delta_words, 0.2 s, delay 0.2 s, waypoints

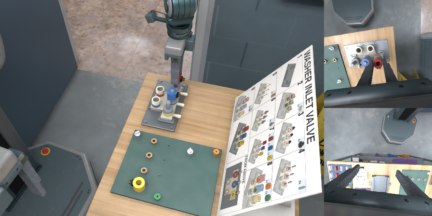R -256 538 173, 0 100 0, 36 0 93, 128. L 48 682 683, 0 100 0, 27 0 96, 31. Camera 776, 0 78 63, 100 0 0

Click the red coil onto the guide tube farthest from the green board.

R right 0 tipaway 0 L left 1 down 11 ccw 1 close 30
